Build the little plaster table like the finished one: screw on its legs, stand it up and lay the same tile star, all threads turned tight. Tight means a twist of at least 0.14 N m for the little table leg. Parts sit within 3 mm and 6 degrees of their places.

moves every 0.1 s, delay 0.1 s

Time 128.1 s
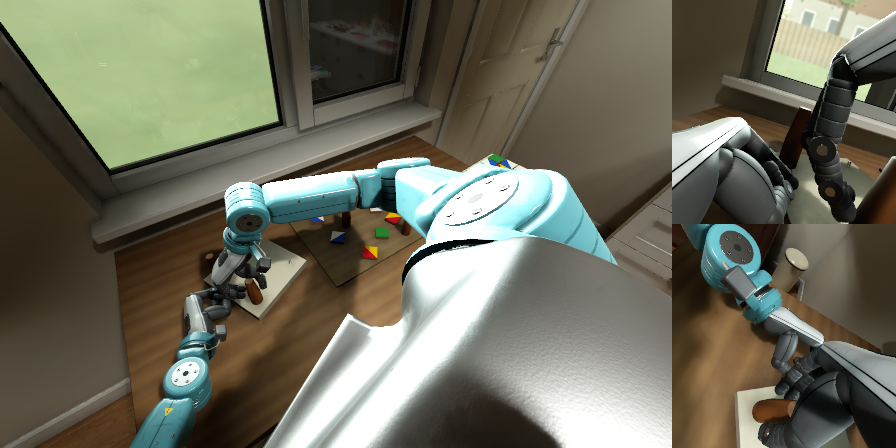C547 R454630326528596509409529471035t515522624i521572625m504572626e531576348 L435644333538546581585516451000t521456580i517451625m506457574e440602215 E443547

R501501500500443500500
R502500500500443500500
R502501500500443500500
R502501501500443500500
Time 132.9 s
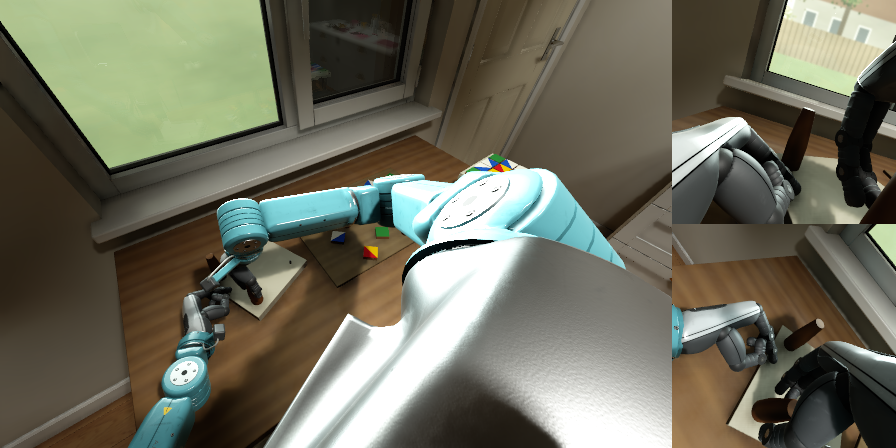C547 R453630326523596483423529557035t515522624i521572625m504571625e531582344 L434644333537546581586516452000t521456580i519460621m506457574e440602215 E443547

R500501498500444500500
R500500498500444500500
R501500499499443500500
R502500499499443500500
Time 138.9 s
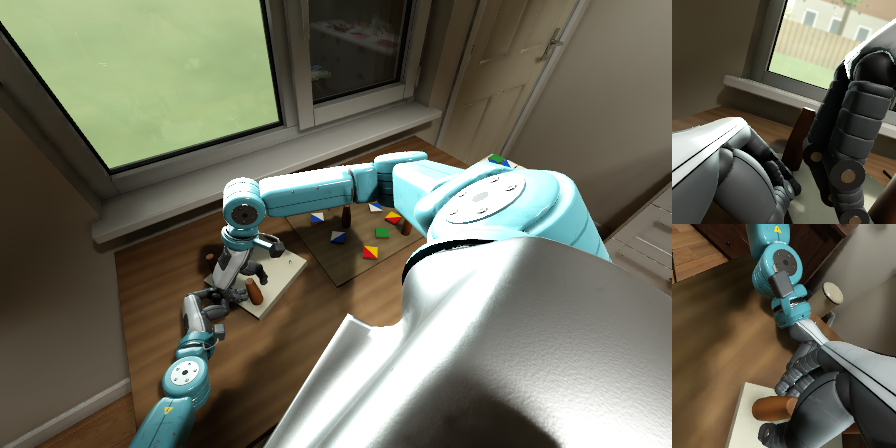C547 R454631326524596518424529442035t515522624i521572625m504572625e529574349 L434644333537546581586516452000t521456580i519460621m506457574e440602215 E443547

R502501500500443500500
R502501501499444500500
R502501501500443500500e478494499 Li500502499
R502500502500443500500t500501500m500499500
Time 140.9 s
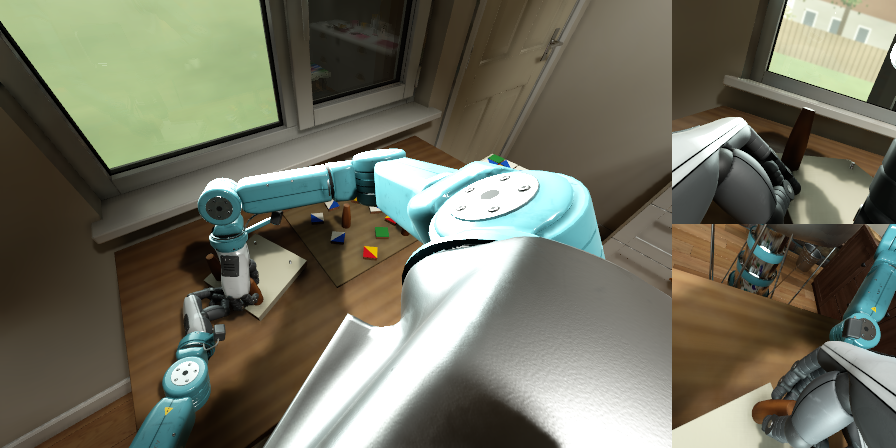C547 R455631326506596529482529406018t516530624i522562625m504565626e521573349 L434644333537546581586516451000t521456580i519459621m506457574e440602215 E443547

R497501504501557500500
R498501504501557500500
R498501505501557500500
R499501505501557499500 Li500502499
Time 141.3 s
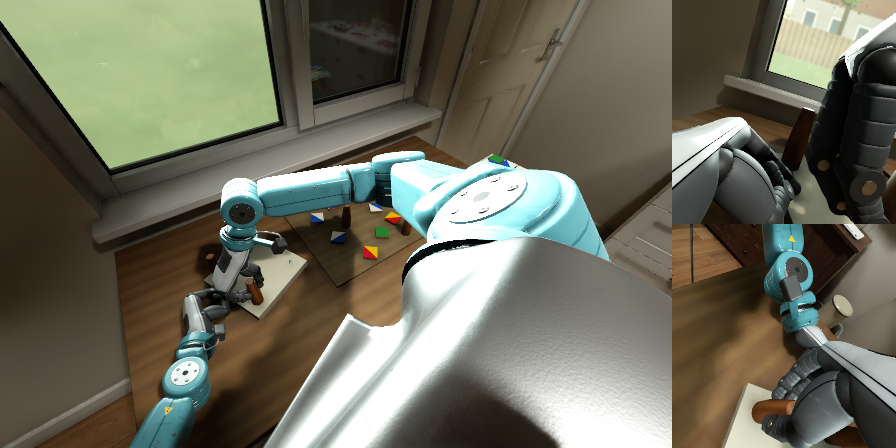C546 R454631326525596515419529449018t516530624i521562625m504565626e530574349 L434644333537546581586516451000t521456580i519460621m506457574e440602215 E443547

R500501505501557499500 Li500501499
R500502505501557499500
R501502505501557499500e496511494 Li499501499
R502501505501557499500
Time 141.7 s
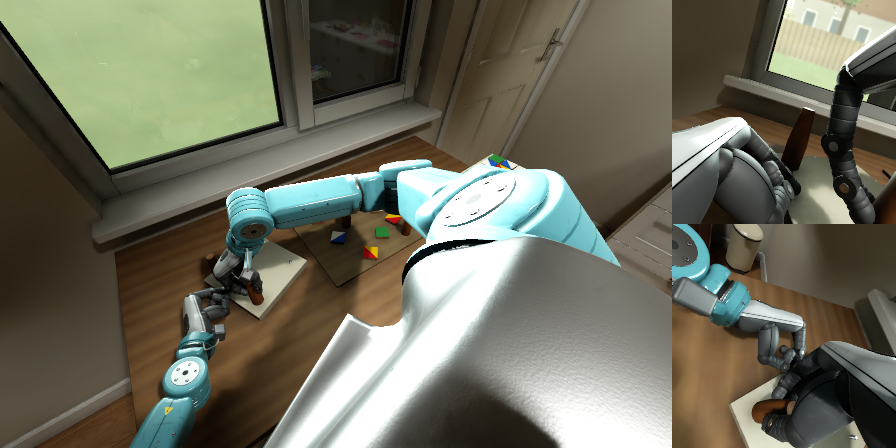C547 R453631326528596492407529524018t516531624i521563625m504565626e532578347 L434644333537546581586516451000t521456580i519459621m506457574e440602215 E443547

R503501505500557499500
R503501504500557499500t500516495i499492498m500491497 Li500502499
R503501503500549499500t500507498i500496499m500496499
R503501502501539499500t499500500i500501500m500501500
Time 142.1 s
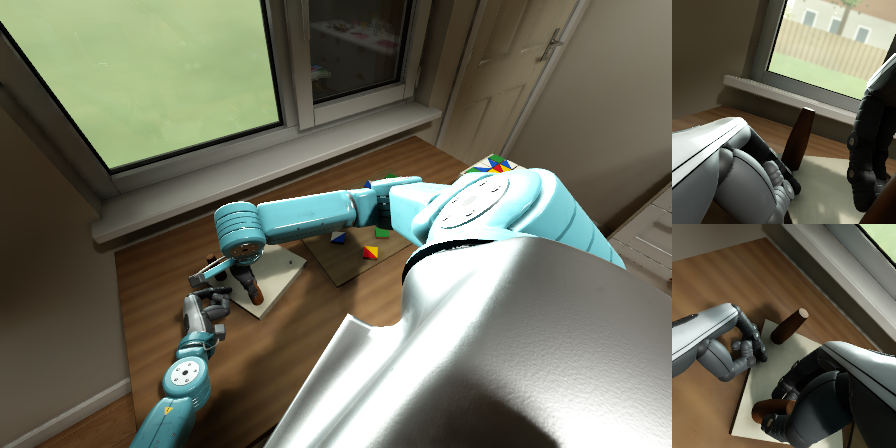C547 R453631327512596474455529584018t516530624i521563625m504565626e528585342 L434644333537546581586516451000t521456580i519459621m506457574e440602215 E443547

R503501502500524499500t500499500 Li500503499
R502501501500510499500t500499500i500502500m500503500
Rt500498500i500502500m500503500
Rt500497500i500503500m500504500
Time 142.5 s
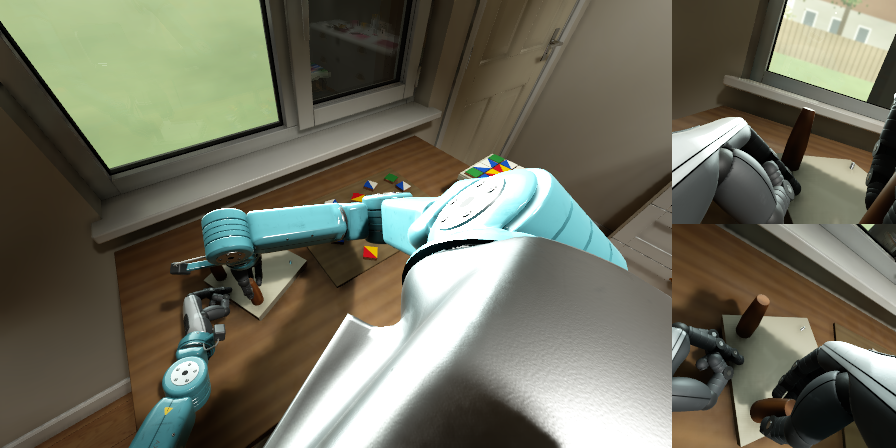C547 R454631327502596471490529595023t516528625i522565625m504566626e524589339 L434644333537546581586516451000t521456580i519460621m506457574e440602215 E443547

Rt499493500i500507500m500505500
Rt499495499 Li500502499
Ri500503500m500502499
Rt500499500 Li500501499
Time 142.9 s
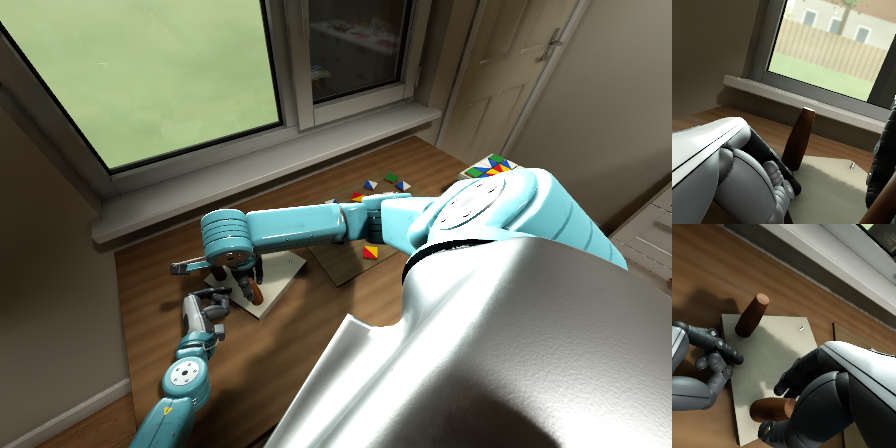C547 R454631327503596471490529595034t516522624i522571625m504572626e524589339 L434644333537546581586516451000t521456580i519460621m506457574e440602215 E443547

R499501500501490500500
R499502499503477501500
R499502499504462502500e515485514
R499502499504450502500
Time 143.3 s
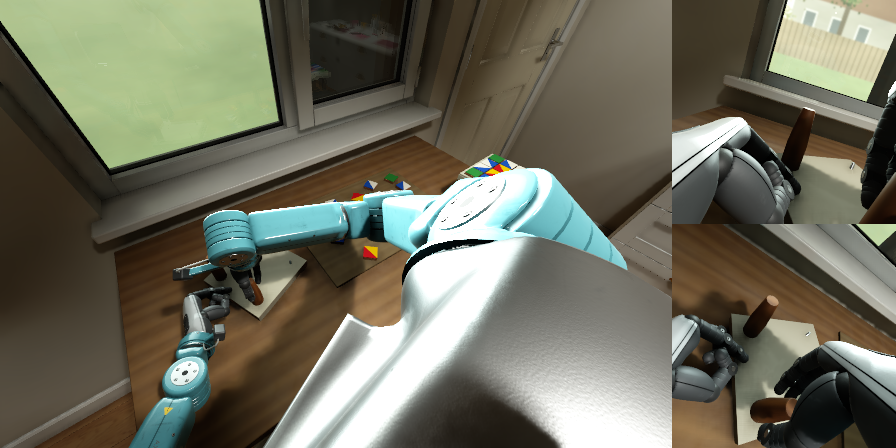C547 R454631327506596474475527593035t515521624i522572625m504572625e526588340 L434644333537546581586516451000t521456580i519460621m506457574e440602215 E443547

R500502499503444502500
R500503498502443503500 Li500502499
R500503498501443504500 Li500503499
R501502499500443505500
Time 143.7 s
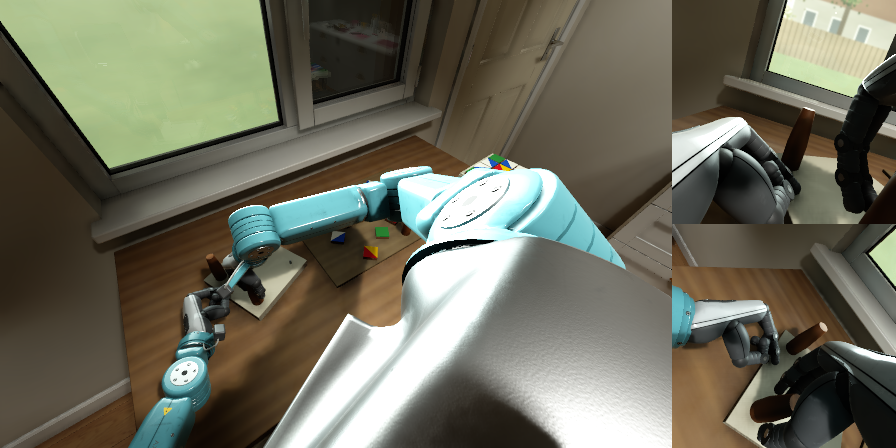C547 R454632326518598489416521551035t515521624i522572625m504572625e535579346 L434644333537546581586516451000t521456580i519459621m506457574e440602215 E443547

R501502500499445505500
R501502500499448505500e502479510
R501502501498450505500
R501502502498450504500 Li500502499
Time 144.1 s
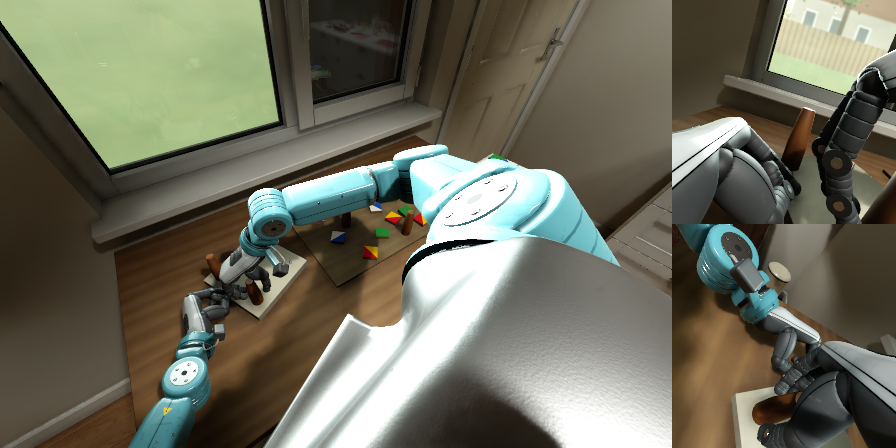C547 R455633326515599503404515475035t515521624i522572625m504572625e539571350 L434644333537546581586516451000t521456580i519460621m506457574e440602215 E443547

R501502501497449503500
R500502501496446502500 Li500501499
R500502502496443502500t500504500i500497500m500497500
R500502501495442502500t500510500i500491500m500491500
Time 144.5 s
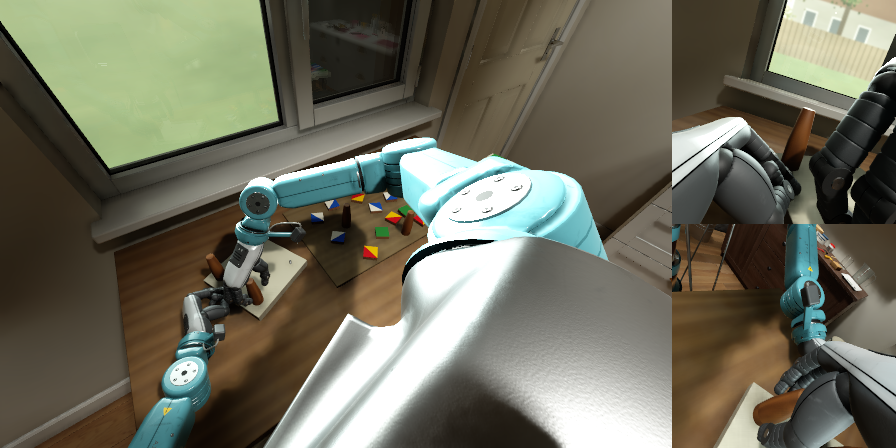C547 R455634327506600507446509417035t515521624i522572625m504572625e532570351 L434644333537546581586516451000t521456580i519460621m506457574e440602215 E443547

R500502501495445501500t500506500i500494500m500494500
R498502501495454500500t500508498i499496499m500498499
R497502502496467499500t501516495i499492497m500497498
R498502501498483499500t502526490i499484494m500493497 Li500502499
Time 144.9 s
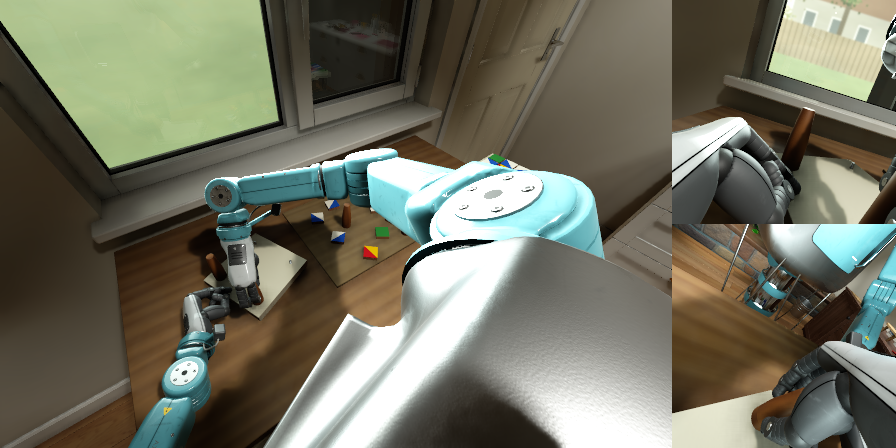C547 R455634327500600501519501402022t516529624i521565625m504566625e515573347 L434644333537546581586516451000t521456580i519459621m506457574e440602215 E443547

R499501500500497500500
R499501500501511500500t501526490i499482494m500491497 Li500503499
R499501500501522500500e518498506
R499501500500533500500i499482494m501491497
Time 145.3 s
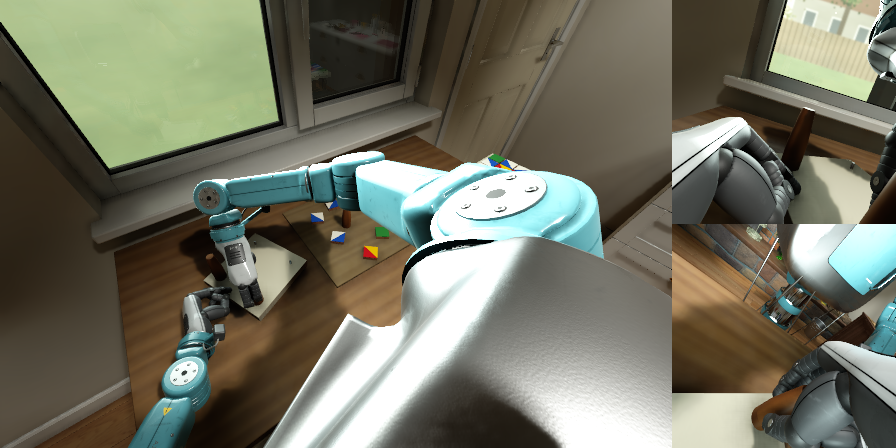C547 R454635327501600500527500404018t516532623i521565625m504565624e512573346 L434644333537546581586516451000t521456580i519460621m506457574e440602215 E443547

R499501500500540500500
R499501501500543500500
R499501501500541501500 Li500502499
R499501502500534501500
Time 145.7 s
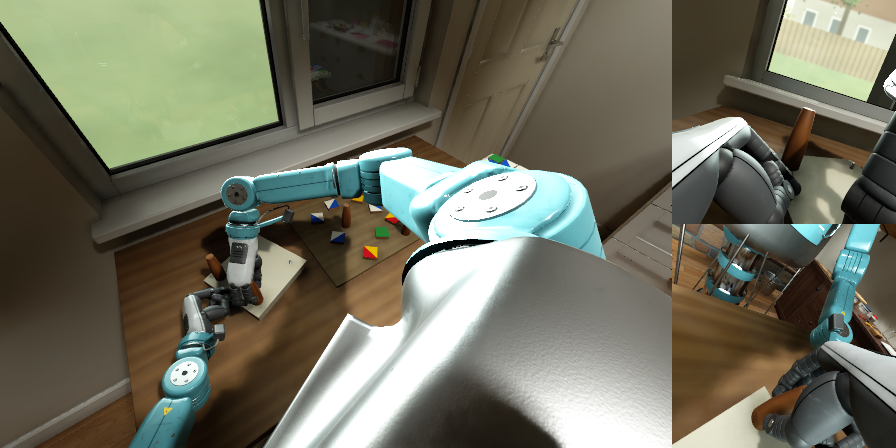C547 R454635327501600500475500403018t515531624i522564625m504565624e525573349 L434644333537546581586516451000t521456580i519460621m506457574e440602215 E443547

R499501502500524501500
R498501502500513500500e510495502 Li500501499
hold
hold
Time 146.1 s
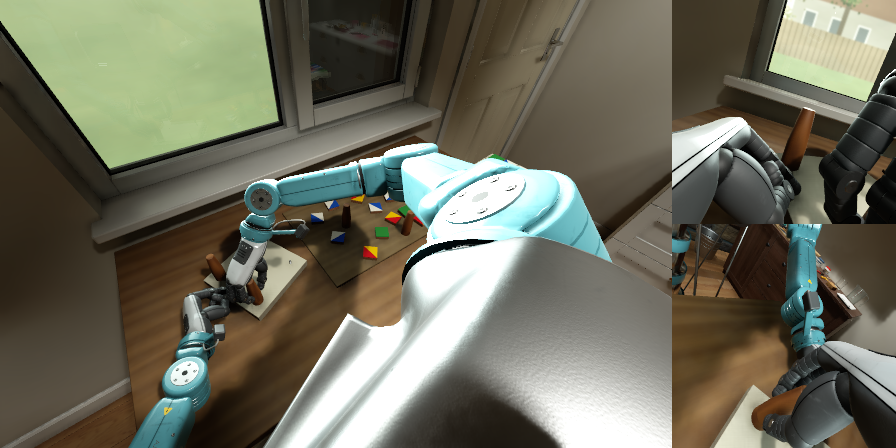C546 R454635327500600499442500418018t515531624i522564625m504565624e534571350 L434644333537546581586516451000t521456580i519459621m506457574e440602215 E443547

R498501501500508501500
R498501501501516501500
R498501501501520500500 Li500502499
R498501501500521500500
